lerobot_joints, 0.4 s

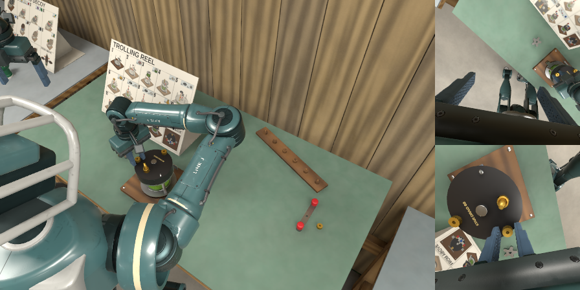R joints 104 25 -100 107 -80 82 -151, 403 -54 145, 0 0 -100, -78 63 0, 25. L joints 147 33 -122 81 -45 102 -140, 438 208 415, -1 0 -100, 0 -100 0, 110. Torso joints 371. Base. Camera -223 -403 990, 64 9 -77, 11 -99 -3
{"right_j1.pos": 103.5, "right_j2.pos": 25.1, "right_j3.pos": -100.3, "right_j4.pos": 107.0, "right_j5.pos": -79.6, "right_j6.pos": 82.4, "right_j7.pos": -151.1, "right_grip.pos": 23, "left_j1.pos": 147.0, "left_j2.pos": 32.7, "left_j3.pos": -121.8, "left_j4.pos": 81.0, "left_j5.pos": -45.5, "left_j6.pos": 102.2, "left_j7.pos": -140.4, "left_grip.pos": 100, "t1.pos": 370.8, "forward.pos": 0.0, "left.pos": 0.0, "turn_left.pos": 0.0}

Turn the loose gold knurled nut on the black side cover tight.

{"right_j1.pos": 103.9, "right_j2.pos": 25.1, "right_j3.pos": -100.8, "right_j4.pos": 106.9, "right_j5.pos": -79.3, "right_j6.pos": 82.0, "right_j7.pos": -139.3, "right_grip.pos": 11, "left_j1.pos": 147.0, "left_j2.pos": 32.7, "left_j3.pos": -121.8, "left_j4.pos": 81.0, "left_j5.pos": -45.5, "left_j6.pos": 102.2, "left_j7.pos": -140.4, "left_grip.pos": 100, "t1.pos": 370.8, "forward.pos": 0.1, "left.pos": 0.0, "turn_left.pos": 0.0}
